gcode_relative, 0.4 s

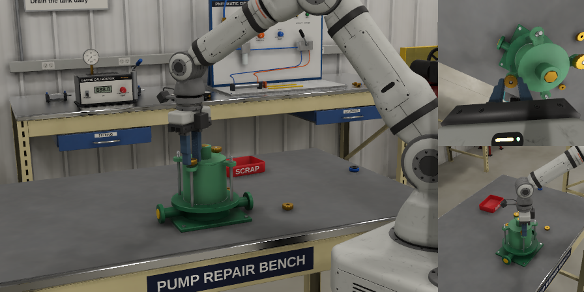R 595 188 176, -1 -1 -100, 24 -97 1, 28. Camera -557 1069 544, 74 -63 -23, -65 -76 -2

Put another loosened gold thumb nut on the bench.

G91 G1 X0.5 Y0.6 Z0.2 A-0.3 B0.2 C50.1 S18.1
